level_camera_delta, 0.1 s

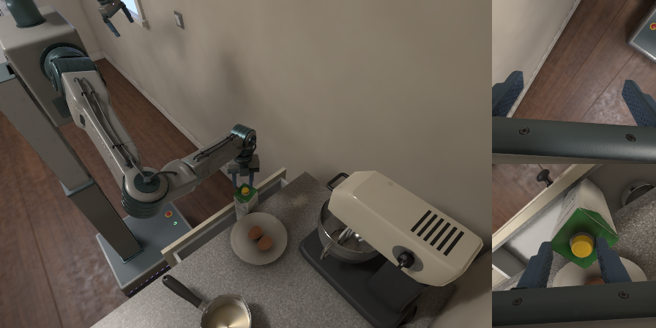R -47 796 633, -5 99 -13, 99 7 11, 47. L -620 513 1408, 26 96 10, -37 19 -91, 110. Camera 1053, -3 74 68, 100 4 0

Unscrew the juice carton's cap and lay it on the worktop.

R511501492503538498500 L500500500500500500500
